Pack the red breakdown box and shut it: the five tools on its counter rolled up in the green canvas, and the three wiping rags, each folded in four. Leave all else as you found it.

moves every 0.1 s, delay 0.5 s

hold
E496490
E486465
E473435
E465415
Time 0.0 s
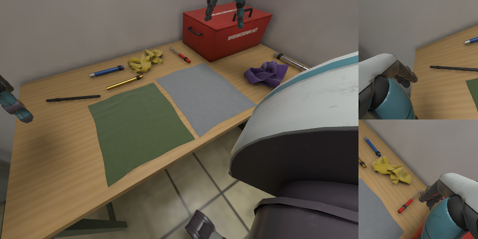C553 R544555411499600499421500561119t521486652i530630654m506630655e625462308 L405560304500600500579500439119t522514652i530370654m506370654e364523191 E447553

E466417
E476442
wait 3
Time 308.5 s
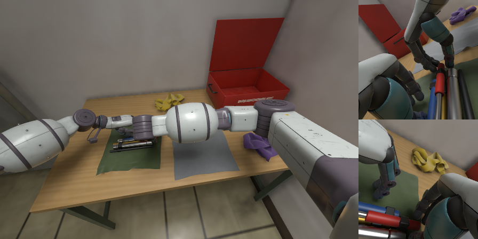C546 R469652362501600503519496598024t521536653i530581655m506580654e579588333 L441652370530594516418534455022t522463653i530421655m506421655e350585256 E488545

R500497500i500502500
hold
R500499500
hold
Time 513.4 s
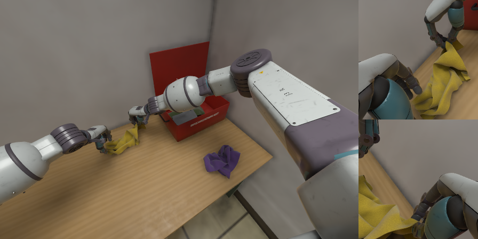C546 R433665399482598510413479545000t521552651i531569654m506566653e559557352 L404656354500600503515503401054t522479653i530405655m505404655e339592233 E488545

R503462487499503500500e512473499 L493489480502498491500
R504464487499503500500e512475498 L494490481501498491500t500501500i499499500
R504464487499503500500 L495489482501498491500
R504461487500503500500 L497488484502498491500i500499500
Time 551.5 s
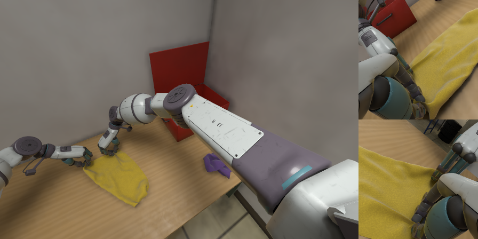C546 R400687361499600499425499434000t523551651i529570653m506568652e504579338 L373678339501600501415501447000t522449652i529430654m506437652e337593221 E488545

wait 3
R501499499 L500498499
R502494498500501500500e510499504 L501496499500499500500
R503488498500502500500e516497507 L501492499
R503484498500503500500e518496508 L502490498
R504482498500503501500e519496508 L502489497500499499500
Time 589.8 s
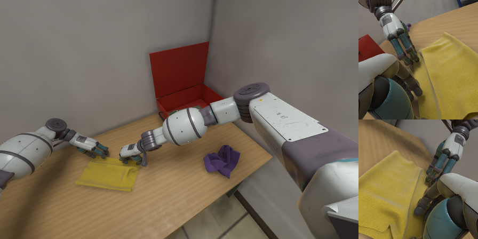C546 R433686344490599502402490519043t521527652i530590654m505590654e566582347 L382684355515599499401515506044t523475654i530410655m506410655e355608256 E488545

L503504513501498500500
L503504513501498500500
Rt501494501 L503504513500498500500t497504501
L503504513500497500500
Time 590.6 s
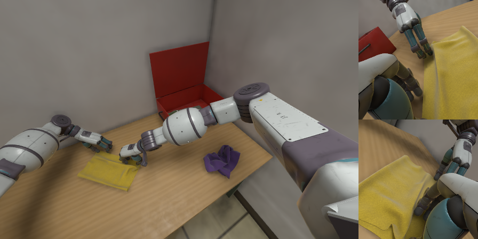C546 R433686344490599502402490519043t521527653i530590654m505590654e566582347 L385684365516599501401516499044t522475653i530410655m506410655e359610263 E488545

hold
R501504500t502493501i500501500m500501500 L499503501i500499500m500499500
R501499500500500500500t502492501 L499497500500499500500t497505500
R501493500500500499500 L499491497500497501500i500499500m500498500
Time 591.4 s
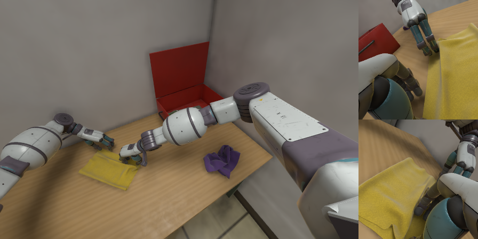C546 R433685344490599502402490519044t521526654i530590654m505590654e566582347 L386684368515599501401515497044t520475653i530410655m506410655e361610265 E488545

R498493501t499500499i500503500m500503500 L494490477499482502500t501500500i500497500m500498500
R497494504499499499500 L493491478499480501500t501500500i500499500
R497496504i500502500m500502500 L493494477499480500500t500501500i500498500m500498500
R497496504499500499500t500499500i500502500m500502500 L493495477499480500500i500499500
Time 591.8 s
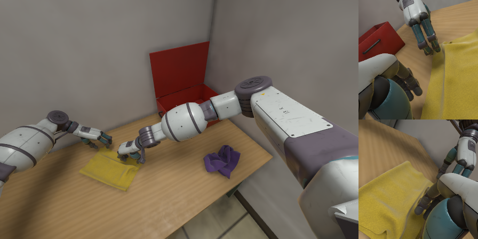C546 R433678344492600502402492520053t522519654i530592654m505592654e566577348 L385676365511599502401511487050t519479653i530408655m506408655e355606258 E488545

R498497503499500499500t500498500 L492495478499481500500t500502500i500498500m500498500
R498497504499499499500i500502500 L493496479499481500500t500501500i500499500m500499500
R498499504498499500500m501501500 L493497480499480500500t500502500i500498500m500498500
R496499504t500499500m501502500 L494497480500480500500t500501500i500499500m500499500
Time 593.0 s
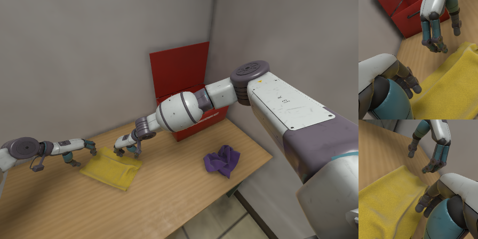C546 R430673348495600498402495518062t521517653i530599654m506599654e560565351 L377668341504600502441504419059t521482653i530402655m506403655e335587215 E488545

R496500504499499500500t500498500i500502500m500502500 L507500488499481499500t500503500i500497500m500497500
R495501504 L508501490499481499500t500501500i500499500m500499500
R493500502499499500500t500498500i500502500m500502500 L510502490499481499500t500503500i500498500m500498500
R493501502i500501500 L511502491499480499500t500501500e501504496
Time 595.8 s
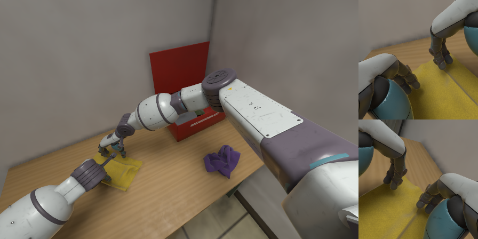C546 R408678351497599489401498512083t521506653i530610654m506610654e536571349 L400677324504599511589502454083t521494654i530390655m506390655e355623211 E488545

R500512501 L500511500
R501513502 L500512500e501500500
R501514502 L500513500
R500512502e496507497 L500512501
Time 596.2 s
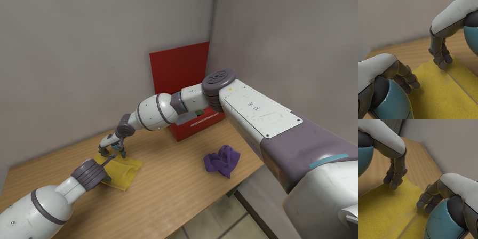C546 R408679351496599489401498512083t521506653i530610654m506610654e536571349 L400678324503599511589502454083t521494654i530390655m506390655e355624211 E488545

R500512500e496507498 L500511500
R500506501e497503500 L500506500
R500504501
Lm500499500
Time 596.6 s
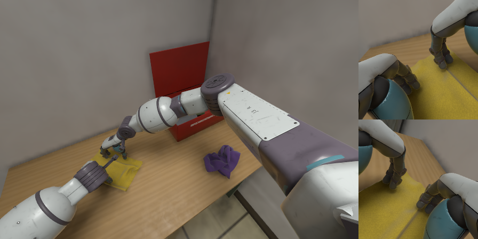C546 R408683352497599489401498512083t521506653i530610654m506610654e536575348 L400682325503599511589502454083t521494654i530390655m506390655e356625211 E488545

hold
hold
Rm499501501
Rt500505500i500496500m500497500 Lt500498500i500502500m500503501
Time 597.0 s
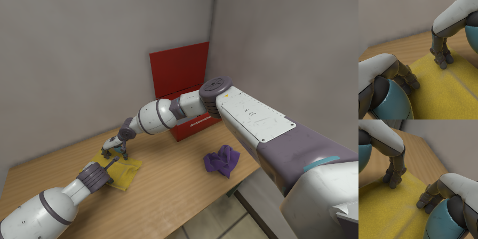C546 R408687353497599489401498512084t521506653i530610654m506610654e534577348 L400685325503599511589502454083t521494653i530390655m506390654e357625212 E488545

Rt500506500i500494500m500495500 L500504500t500496500i500504500m500505501
Rt500507500 Lm500505500
Ri500495500m500495500 L500504500t500496500i500504500m500505500
Rt500507500i500495500m500495500 Lt500496500i500504500m500505500
Ri500495500 Lt500496500i500504500m500505500
Rt500507500i500495500m500495500 Lt500495500i500504500m500505500
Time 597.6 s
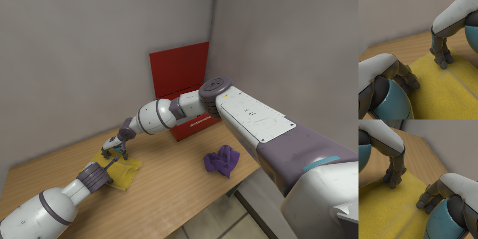C546 R408686352497599489401498512082t521506653i530608654m506609654e534577348 L399685325503599511589502454082t521494653i530391655m506390654e356625211 E488545

Rt500507500i500495500 Li500505500m500505500
Ri500495500m500496500 Lt500495500i500505500
Rt500506501i500495500m500496501 Lt500495500i500505500m500505501
R500504501500500500500t500506501i500495500m500496501 Lt500495500i500505500
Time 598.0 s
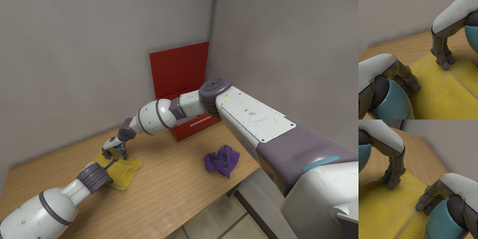C546 R408686352497599489401498512073t522509653i530601654m506604654e534577348 L400685325503599511589502454076t521492653i530396655m506395654e356625211 E488545

Ri500495500m500496500 Lt500495500i500505500m499505500
Rt499505500i500495500m499495500 Lt500495500i500506500m499505500
Rt499505500i500495500m499495500 Lt500495500i500506500m499505500
Rt499506500i500495500m500495500 Lt500494500i500506500m500505500
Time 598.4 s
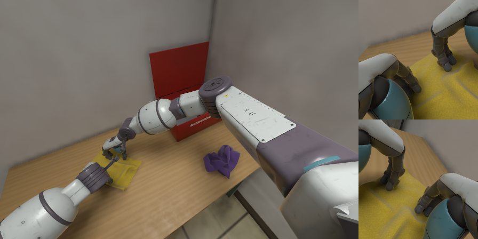C546 R408686352497599489401498512064t522513653i530595655m506600654e534577348 L400685325504599511589502454069t521490653i530402655m506398654e356625211 E488545

Ri500495500m500495500 Lt500494500i500506500m500505500
Rt500506500i500495500m500495500 Lt500494500i500506500m500505500
Rt500506499i500495500m500495500 Lt500494500i500506500m500505500
Rt500507499i500495500m500496500 Lt500494500i500506500m500505500
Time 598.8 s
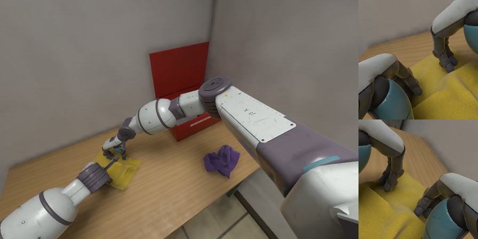C546 R408686352497599489401499511056t522516654i530588655m506596654e534577348 L400685325503599511588502453060t521487653i530409655m506403654e356625211 E488545

Rt499507500i500495500m500496500 Lt500494500i500506499m500504500
Ri500495500m500496500 Lt500494500i500507500m500504501
Rt499506500i500495500m500496500 Lt500494500i500506500m500504501
Rt499507500i500495500m500496501 Lt500493500i500505500m500504500
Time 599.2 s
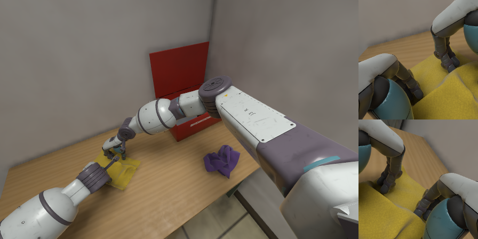C546 R408686352498599489401499512048t522518654i530582655m506591654e534577348 L400685325504599511588502453050t521482653i530416655m506408654e356625211 E488545

Rt499507500i500495500m500496501 Lt500494500i500507500m500505500
Rt500507500i500495500m499496500 Lt500493500i500506500m499505500
Rt500507500i500495500m499495500 Lt500493499i500507499m499505500
Rt500507500i500494500m500495500 Lt500493499i500507499m500505500
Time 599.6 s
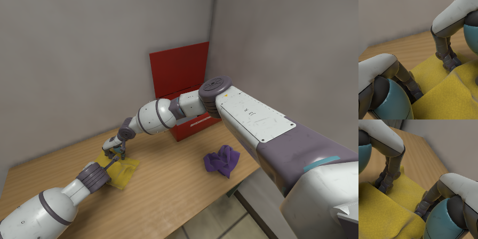C546 R408686352497599489401499512037t522523654i530576655m506586654e534577348 L400685325504599511589502454039t521478653i530424655m506412654e356625211 E488545

Rt500508500i500494500m500495500 Lt500493500i500506500m500505500
Rt500508499i500494499m500495500 Li500505500m500504500
Rt499508499i500495499m500495500 Lt500495500i500504499m500504500
Rt499507499m500495500 Lt500493500m500504500
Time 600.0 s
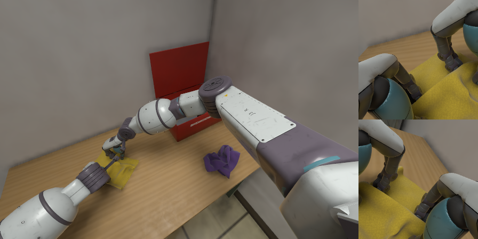C546 R408686353497599489401498511026t522529654i530570655m506582654e534577348 L400685325504599511589502454027t521472654i530431655m506418654e356625211 E488545

Rt500506500m500495500 Lt500493500m500504501
Rt500506500m500495500 Lt500493500m500504501
Rt500502500m500495500 Lt500492499m500505500
Rm500495500 Lt500492500m499500500
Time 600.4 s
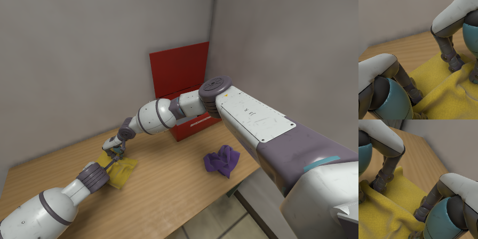C546 R408686352497599489401499511013t522536654i530563655m506576654e534577348 L400685325503599511588502453015t522466654i530438655m506423654e356625211 E488545

Rt500509498i500496499m500498499 Lt500492498i499503499m500502499
R501505501t501520494i499489495m500496497 Lt502481494i499511496m500506498
Rt503530489i498482492m500493496 Lt503472489i498519492m501510496
Rt503532488i498480491m500492497 Lt504469488i498522490m500510496
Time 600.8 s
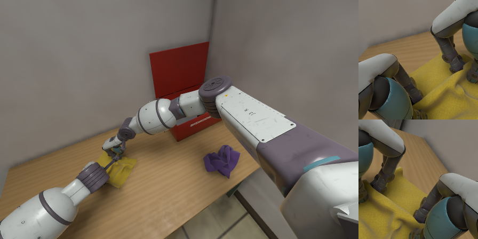C546 R408686352497599489401498511006t522540654i530562655m506571655e534577348 L400685325503599511589502454008t522461654i530438655m506427655e356625211 E488545

hold
Li493518492
Rt504530488m501494497 Lt505470488m501507497
Li497521490
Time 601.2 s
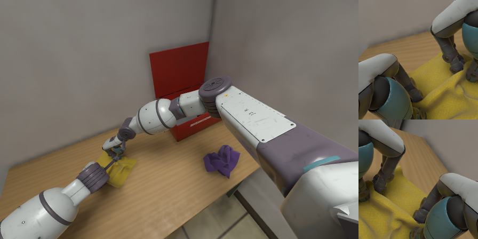C546 R408686352497599489401498512002t522542653i530562655m506568653e534577348 L400685325503599511589502454002t521457654i531437655m506431654e356625211 E488545

hold
hold
Rm500494497
hold
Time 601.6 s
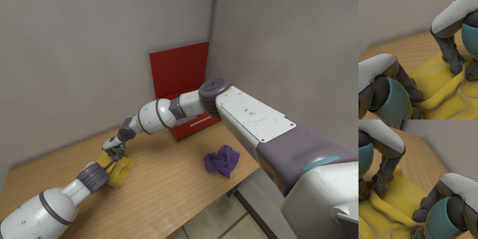C546 R408686352497599489401498512000t521544653i531562655m506566653e534577348 L400685325504599511589502454000t518455653i530438655m505433653e357625211 E488545

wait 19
R500499501 L499499499
R500494501 L499494499
R500487501t504530488 L499487500
R500481501 L500482500
R500478500e503485503 L500479500
R500479500e503484503 L500480500
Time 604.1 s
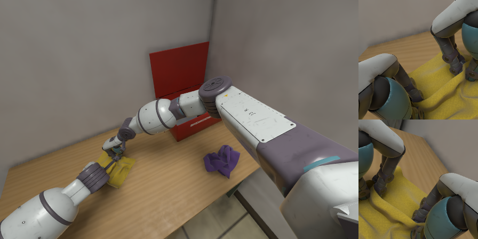C546 R408686352497599489401498512000t521544653i531562655m506565653e534577348 L400685325503599511589502454000t518455653i530438655m506433653e357625211 E488545

R500479501e503485503 L499480500
R500479501e504486503 L499480500
R500476501e504484504 L500477501499501499500
R501473501e505481504 L500474502
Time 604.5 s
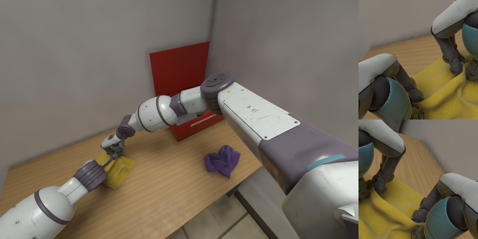C546 R408681352497599489401498512000t520545653i531562655m506564652e536574348 L400679325503599511589502454000t518455653i530438655m506433653e356624211 E488545

R502470501499502499500e506478504 L499471502499502500500
R503468502499503499500e506475503 L499468503500503500500
R503467503499504499500 L499468505500505499500
R504468504500505500500 L500468506499505499500
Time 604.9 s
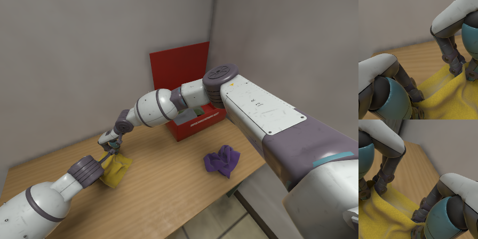C546 R408672352497599489401498512000t520545653i531562655m506564652e537567350 L400671325504599511589502454000t518455653i530438655m506433653e354622213 E488545

R506469504499506499500 L500469506499506499500e491486510
R507469505499507499500 L500468507499507499500e490485510
R509467507499507499500e510471501 L501467510500508499500e491485511
R512466508500508499500 L504466512500508499500e495489514
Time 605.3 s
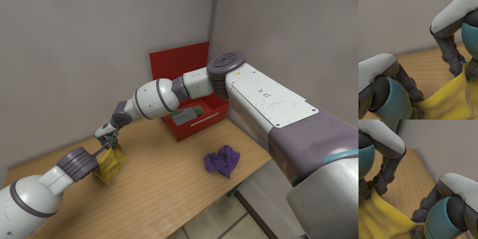C546 R408660353497599489401499514000t520545653i531562655m506564652e539558351 L399659326504599511587502451000t518455653i530438655m506433653e351619215 E488545

R517466511500509499500 L508466515499509499500
R521470513499509499500 L513469517499509499500
R525474516499508499500 L518473520499509499500
R527474518499508499500e526480498 L521475523499508499500
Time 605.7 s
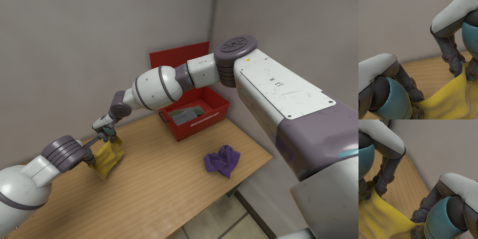C546 R411647354497599488403500523000t520545653i531562655m506564652e543548352 L400646329506599509582500443000t518455653i530438655m506433653e348613218 E488545

R529475519499508499500e527479497 L522476524499508499500
R530479519499508498500e527482496 L524478524499508498500
R531482518499508498500e528486496 L525481524499508498500
R532482519499508499500e528487495 L527482525500508499500
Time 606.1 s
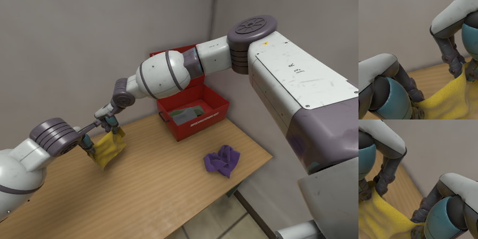C546 R418634360497599488406501535000t520545653i531562655m506564652e550537352 L404633335509599508575499434000t518455653i530438655m506433653e347610227 E488545

R533484520499508499500e529488494 L527484525500508499500
R533486521499508499500e528490494 L528485525500508499500
R533486521499507499500e527490494 L528486526499508499500
R534488520499507498500 L528488526499508499500
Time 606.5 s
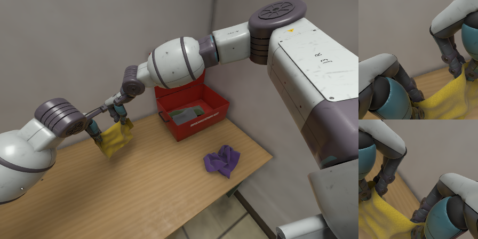C546 R430625367497599488411503545000t520545653i531562655m506564652e561529351 L413624344511599505567496426000t518455653i530438655m506433653e352612241 E488545

R534488520499507498500 L529489526499508499500
R533488520499508499500 L528489525500507499500
R529492517499507499500e521495493 L524491521500506499500e515495526
R522495513499505499500e515495494 L518494516500505499500
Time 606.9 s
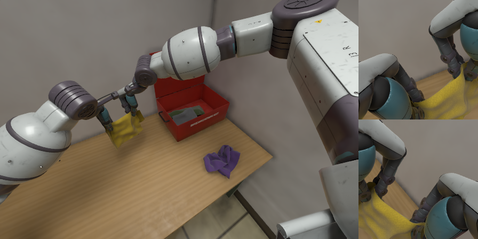C546 R443618375497599487416504555000t520545653i531562655m506564652e572525348 L424617354513599503558495419000t518455653i530438655m506433653e358613255 E488545

R511497508 L510497509
L503500503
hold
hold
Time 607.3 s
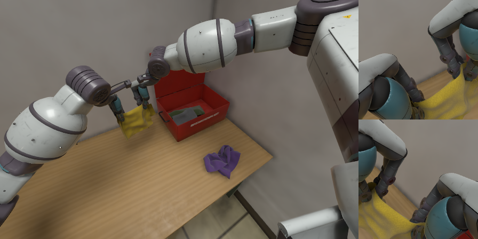C546 R456613382497599486423506563000t520545653i531562655m506564652e583522345 L435613364514599500550493413000t518455653i530438655m506433653e366613270 E488545

hold
hold
hold
R501500500 L501500500
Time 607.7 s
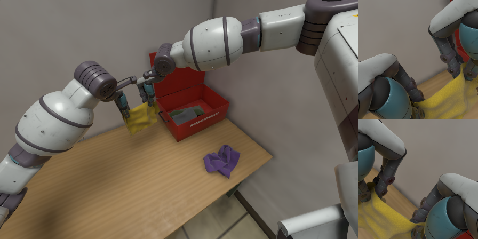C546 R460613385497599485425508565000t520545653i531562655m506564652e587521344 L439612367515599500547493412000t518455653i530438655m506433653e369612275 E488545

hold
hold
hold
hold
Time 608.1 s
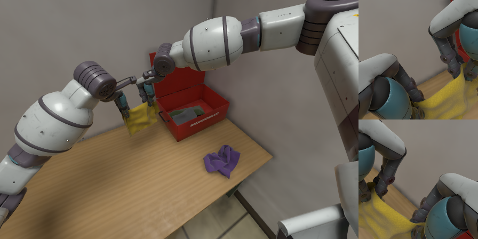C546 R460613385497599485425507565000t520545653i531562655m506564652e587521344 L439612367515599500547493412000t518455653i530438655m506433653e369612275 E488545

hold
hold
hold
hold
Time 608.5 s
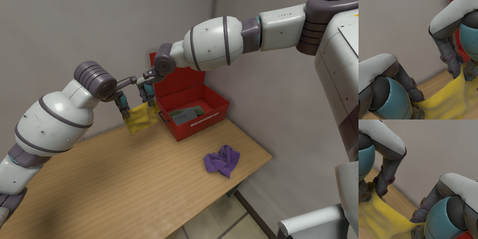C546 R461612385497599485424507565000t520545653i531562655m506564652e587521344 L439612367515599500547493412000t518455653i530438655m506433653e370612275 E488545

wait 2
R508500504500501500500 L508500504500501500500
R518500508 L517500509
R530499513500502500500e523502493 L528499515500502501500
R537499517500503500500e527502491 L535499519500503501500
R540499518500503500500e528502489 L539499520500503500500
R540500518500503500500e528504489 L538499520500503500500
R539500517500503500500e527504489 L537499519500503500500
R538501517499503500500e525506489 L536501519500503500500
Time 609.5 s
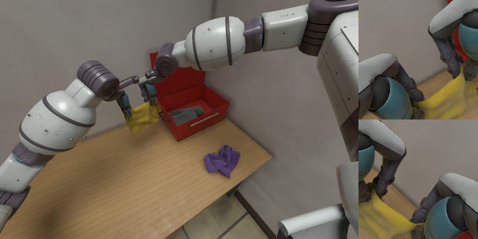C546 R464612387497599485425508566000t520545653i531562655m506564652e590522343 L442612369515599500546493411000t518455653i530438655m506433653e372612278 E488545

R538500518499503500500e524506489 L537500520500503500500
R539498519500503499500e523505488 L537498521501503500500
R540502518500503499500e522506489 L537501520500503499500
R539500518500503499500e521506489 L537500520500503499500
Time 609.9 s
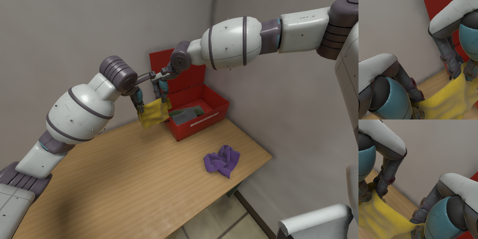C546 R478612393496599486427507569000t520545653i531562655m506564652e601522339 L456611376515599499542493410000t518455653i530438655m506433653e382612288 E488545

R538498518499503499500e519505489 L537499520500503499500
R538501518499503499500e517506490 L536501519500503500500
R536502517499503500500e516505491 L534502519500503500500e523489517
R532502516500503499500 L531502518500503499500e513479518
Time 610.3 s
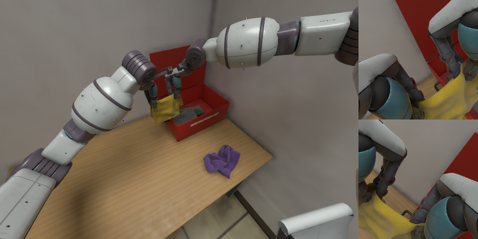C546 R494612400496599485430508571000t520545653i531562655m506564652e611525335 L471611384514599498539492408000t518455653i530438655m506433653e394610298 E488545

R530504514499503499500 L528505516500502499500e503472517
R527507513499503499500 L524507516500502499500e500468517
R526512513498503499500 L523511515499502498500e503474514
R524515513498502498500 L522515514498502498500e510487510
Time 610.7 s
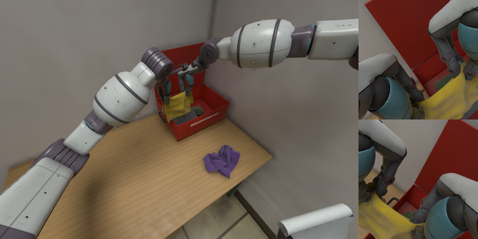C546 R509612407496599484434509574000t520545653i531562655m506564652e619527330 L486611392515599496535491407000t518455653i530438655m506433653e406608306 E488545

R519520510498502498500 L518520511498502498500e512501504
R513526507498501498500 L512526507498502498500e510510499
R506529504498500498500 L504529504498501498500e504513495
R502530502498500499500 L501530502498500498500e502514494
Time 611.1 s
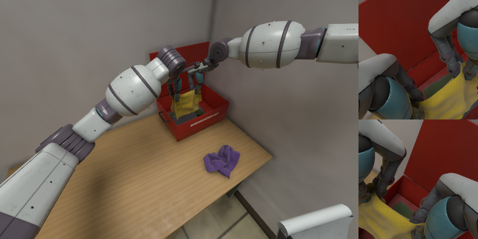C546 R522614413496599483437510577000t520545653i531562655m506564652e623530327 L498613399515599495531490406000t518455653i530438655m506433653e410597313 E488545

R500531500498500499500 L499532500e500515493
R501533500 L500533500499500499500e500516492
R500530501499500499500 L500532500499500499500e500514492
R501531501 L500532500498500499500e501513492
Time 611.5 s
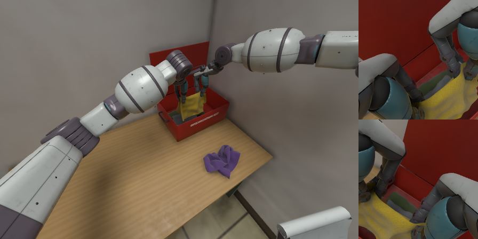C546 R530622417497598480439514578000t520545653i531562655m506564652e623533328 L505621403517598491528486405000t518455653i530438655m506433653e414595316 E488545

R500532500499500499500 L499532500498500499500e501514493
R500532500498500499500 L500532500e502514493
R500529501498500499500 L499529500499500499500e502512494
R500525502498500499500 L499525501498500498500e502509494
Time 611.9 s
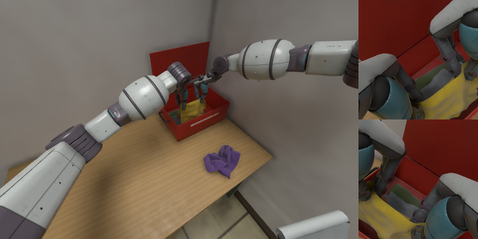C546 R531634417499597477439517577000t520545653i531562655m506564652e621538330 L506633403518598488528483405000t518455653i530438655m506433653e416601313 E488545

R500523501498500498500 L499523501e502508495
R500521501498500498500 L499522501498500499500
R497518505498500498500 L497518504497500499500
R495515509498500499500 L494515508497500498500
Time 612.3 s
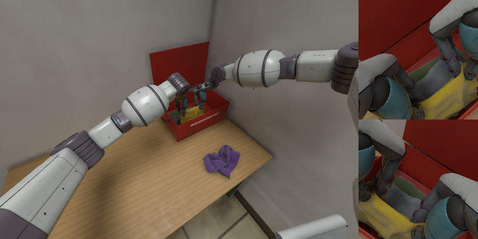C546 R531647417500597475439520577000t520545653i531562655m506564652e617544333 L506646403520597486528480406000t518455653i530438655m506433653e417606311 E488545

R493512513497500499500 L492512513497500498500
R492511514497500498500 L491511514
R492508516 L490508516498500499500
R491508516499500499500 L490508516498500499500
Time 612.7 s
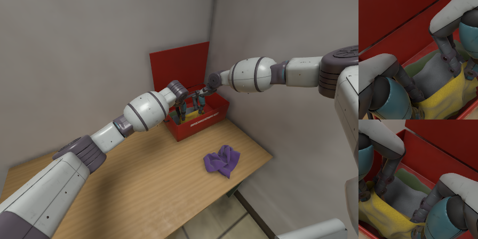C546 R530656418502596472439523576000t520545653i531562655m506564652e613549336 L506655404521596483527478406000t518455653i530438655m506433653e418610309 E488545

R492508516498501499500 L491508516498499498500
R492509516497500498500 L491508515498499498500
R491508516498500498500e472510510 L490508516498500499500
R491509516498500498500e472509509 L490508517498500499500
